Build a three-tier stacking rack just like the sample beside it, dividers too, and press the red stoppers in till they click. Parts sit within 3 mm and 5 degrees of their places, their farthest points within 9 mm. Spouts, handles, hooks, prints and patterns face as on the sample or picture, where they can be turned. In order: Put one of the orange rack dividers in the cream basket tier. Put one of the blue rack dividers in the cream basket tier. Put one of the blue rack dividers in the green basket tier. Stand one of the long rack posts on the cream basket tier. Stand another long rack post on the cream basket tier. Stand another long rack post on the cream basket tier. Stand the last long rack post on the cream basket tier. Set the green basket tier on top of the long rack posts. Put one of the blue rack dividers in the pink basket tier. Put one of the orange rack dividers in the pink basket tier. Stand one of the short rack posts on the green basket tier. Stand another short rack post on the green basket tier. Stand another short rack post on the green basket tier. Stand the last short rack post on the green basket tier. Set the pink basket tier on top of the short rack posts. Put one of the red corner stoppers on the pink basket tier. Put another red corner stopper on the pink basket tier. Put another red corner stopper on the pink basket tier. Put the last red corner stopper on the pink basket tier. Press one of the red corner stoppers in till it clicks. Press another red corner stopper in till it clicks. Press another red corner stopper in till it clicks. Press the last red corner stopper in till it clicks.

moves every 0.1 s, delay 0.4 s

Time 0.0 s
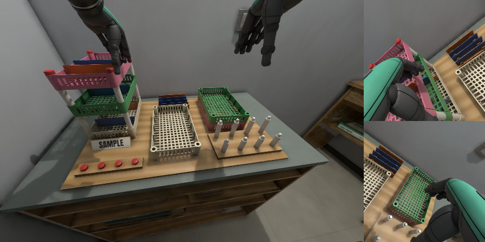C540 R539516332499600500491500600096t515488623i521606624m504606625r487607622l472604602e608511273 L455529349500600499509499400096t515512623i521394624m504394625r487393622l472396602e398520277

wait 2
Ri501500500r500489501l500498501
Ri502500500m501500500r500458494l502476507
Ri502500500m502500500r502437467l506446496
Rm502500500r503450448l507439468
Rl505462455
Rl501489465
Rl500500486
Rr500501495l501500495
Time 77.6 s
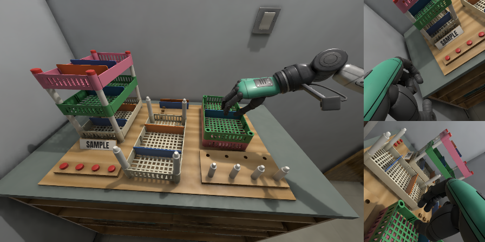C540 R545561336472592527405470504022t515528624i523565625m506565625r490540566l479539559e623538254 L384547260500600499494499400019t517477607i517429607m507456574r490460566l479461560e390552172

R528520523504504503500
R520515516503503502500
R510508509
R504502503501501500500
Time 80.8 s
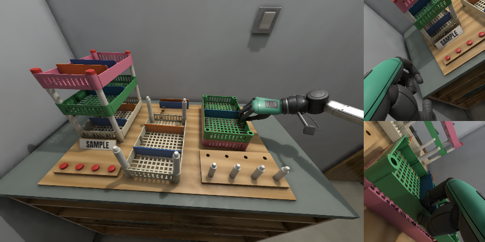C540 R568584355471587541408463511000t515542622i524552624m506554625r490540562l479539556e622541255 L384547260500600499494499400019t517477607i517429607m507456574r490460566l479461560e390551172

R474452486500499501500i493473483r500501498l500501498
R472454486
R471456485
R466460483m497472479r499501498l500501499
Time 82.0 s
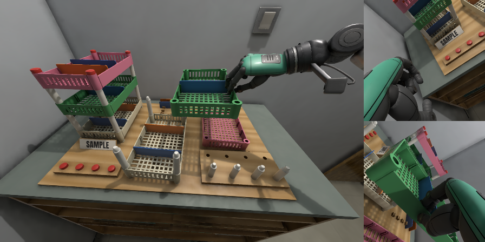C540 R532544337471587540407464510000t515541622i523551625m507553625r490543556l478542551e622535257 L384547260500600499494499400019t517477607i517429607m507456574r490460566l479461560e390551172

R455511477
R463509481
R474507486e491497514
R487503493
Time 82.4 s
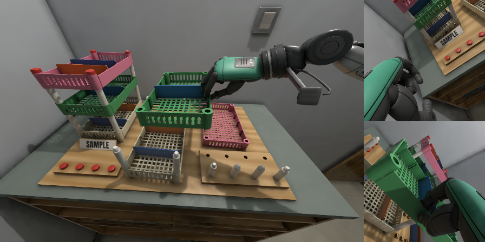C540 R512546328471587541407464510000t515541622i523551625m507553625r490543556l478542551e618534265 L384547260500600499494499400019t517477607i517429607m507456574r490460566l479461560e390551172

hold
Rt511546466m497471478
R500500500
hold
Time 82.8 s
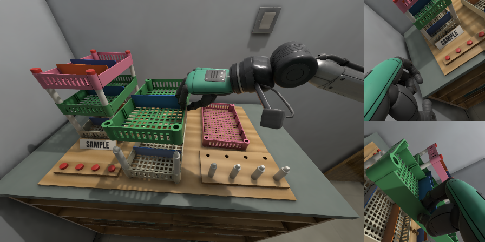C540 R501549322470586541408463511000t515541622i523551625m507553625r490543556l478542551e615534271 L384548260500600499494499400019t517477607i517429607m507456574r490460566l479461560e390552172

hold
R501504500501498501500
R502510500502497502500
R503514500502497503500
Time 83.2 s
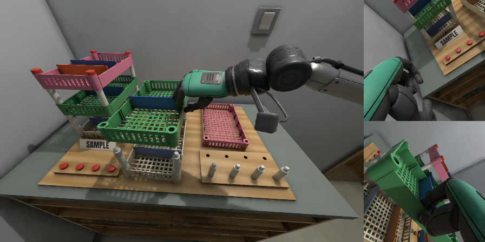C540 R501550322470586541408463511000t515541622i523551625m506553625r490543556l478542551e614534272 L384548260500600499494499400019t517477607i517429607m507456574r490460566l479461560e390552172

R502513499502497502500
R502508500501498501500
R500503500
R500500500
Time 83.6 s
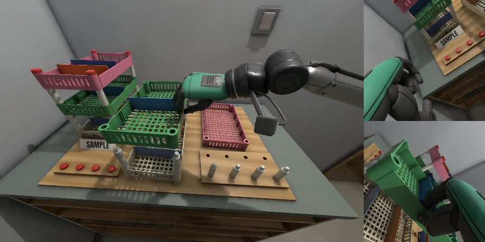C540 R501552322468585541408462507000t515541622i523551625m506553625r490543556l478542551e616536270 L384548260500600499494499400019t517477607i517429607m507456574r490460566l479461560e390552172

hold
hold
R500502499
R500505499499499501500
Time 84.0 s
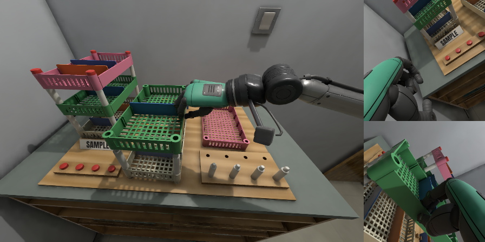C540 R501555322466585541408461505000t515541622i523551625m506553625r490543556l478542551e616537269 L384548260500600499494499400019t517477607i517429607m507456574r490460566l479461560e390552172

R500507499
R501507500
R501507500501500500500
R500506500
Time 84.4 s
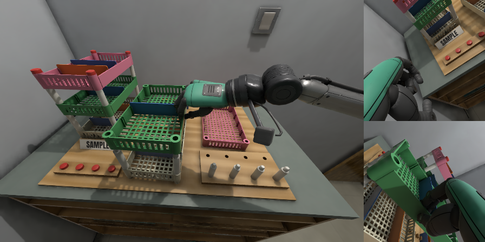C540 R501556322466585541408461505000t515541622i523551625m506553625r490543556l478542551e616537269 L384548260500600499494499400019t517477607i517429607m507456574r490460566l479461560e390552172

R500504500
hold
hold
Ri493472483m497471477
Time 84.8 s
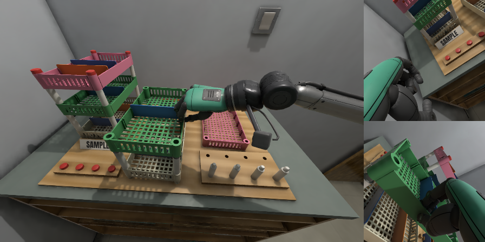C540 R501559322466585541408461504000t515541622i523551625m506553625r490543556l478542551e616538268 L384548260500600499494499400019t517477607i517429607m507456574r490460566l479461560e390552172

hold
R500500499
R500503500
R500504500500500500500t505526487i497485493m498484490
Rt500501500i501500500m500499500
Rt500499500i501501500m500501500
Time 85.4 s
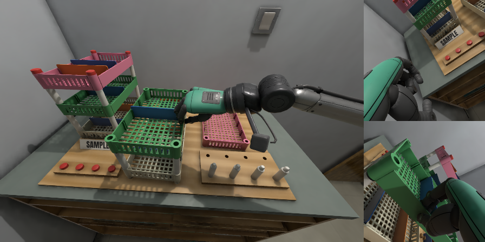C540 R501560322466585541408461504000t515541622i523551625m506553625r490543556l478542551e616538268 L384548260500600499494499400019t517477607i517429607m507456574r490460566l479461560e390552172

Rt500499500i501501500m499501500
Rt500499499i499502499m499502499
Rt500499499i499502499m500502499
Rt500495500i500507500m500506499r500498504l500498503
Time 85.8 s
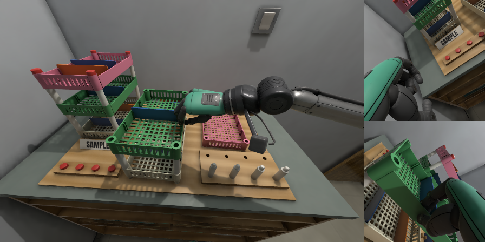C540 R501561322466585541408461504001t515538623i524553625m507555626r490543556l478542551e616538269 L384548260500600499494499400019t517477607i517429607m507456574r490460566l479461560e390552172

Rt500494501m500505500l500499503
Rt500496502i501505501r500498507l501498506
Rr500500504l501500503
R500499500t501496501i500505501m500504501r500500504l500500503
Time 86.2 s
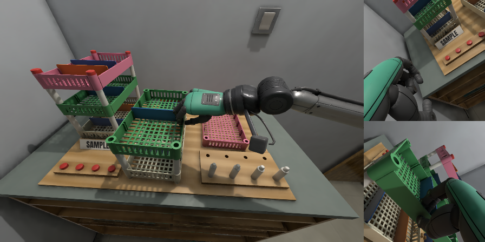C540 R501561322466585541408461504009t515535623i523558625m506559624r490542558l478541552e616538268 L384548260500600499494499400019t517477607i517429607m507456574r490460566l479461560e390552172

R500497500i500504500l500500502
R500491500t500501500i500499500m500499500r500500502
R500482500r500500502
R500477507498503501500l500500501
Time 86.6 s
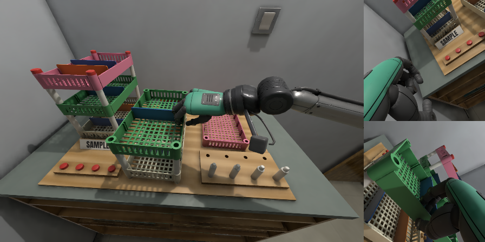C540 R501561322466585541408461504016t515531624i524562626m506562625r490541563l478540556e616538268 L384548260500600499494499400019t517477607i517429607m507456574r490460566l479461560e390552172

R500478521495508502500m500499500r500499501
R500482535492512504500e489493516
R500487542491515505500l501499501e488493517
R501491544491516505500
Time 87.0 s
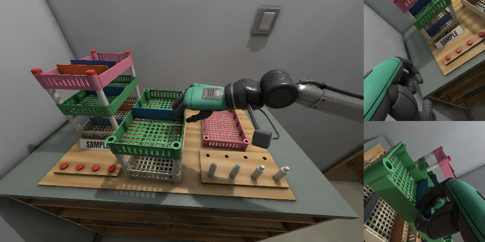C540 R501555323466585540408460506014t515532624i524561626m506561625r490541565l478540558e616537270 L384548260500600499494499400019t517477607i517429607m507456574r490460566l479461560e390552173

R501493544491516505500
R501493545491516505500
R501493545491517505500
R500493545491517505500
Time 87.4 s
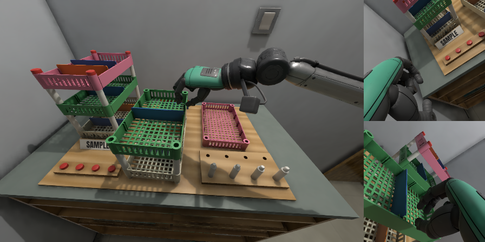C540 R501550338468588536414457528014t515532624i524561626m506561625r490540566l479539559e611535276 L384548260500600499494499400019t517477607i517429607m507456574r490460566l479461560e390552172

R500493545491517505500e479493519
R500495544491516505500e480493517
R501499542491516505500e481494515
R501508538491517505500
